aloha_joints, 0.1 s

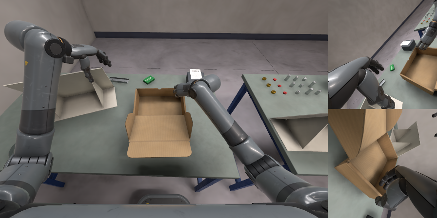R joints 23 23 -25 100 36 -63 -63, 648 -114 124, 60 -17 -79, 12 99 -11, 31, tips 17 24 124, 26 71 125, 6 70 125, -15 71 121. L joints 26 36 5 119 49 -93 2, 582 266 330, 13 -6 -99, -89 43 -15, 85, tips 16 4 123, 28 -97 125, 6 -97 125, -17 -98 121. Torso joints 691. Base. Head 0 52. Camera 125 0 659, 61 0 -79, 0 -100 0
[0.446, 0.623, 0.081, 2.084, 0.858, -1.629, 0.040, 0.88, 0.016, 0.004, 0.123, 0.028, -0.097, 0.125, 0.006, -0.097, 0.125, -0.017, -0.098, 0.121, 0.407, 0.400, -0.433, 1.737, 0.629, -1.100, -1.097, 0.32, 0.017, 0.024, 0.124, 0.026, 0.071, 0.125, 0.006, 0.070, 0.125, -0.015, 0.071, 0.121, 0.691, 0.000, 0.000, 0.000, -0.001, 0.908]

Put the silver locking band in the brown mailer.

[0.446, 0.623, 0.081, 2.084, 0.858, -1.629, 0.040, 0.88, 0.017, 0.004, 0.123, 0.028, -0.098, 0.125, 0.006, -0.097, 0.125, -0.018, -0.097, 0.121, 0.468, 0.344, -0.406, 1.781, 0.596, -1.243, -0.887, 0.34, 0.017, 0.022, 0.124, 0.025, 0.071, 0.125, 0.006, 0.071, 0.125, -0.014, 0.071, 0.121, 0.691, 0.000, 0.000, -0.001, -0.001, 0.908]
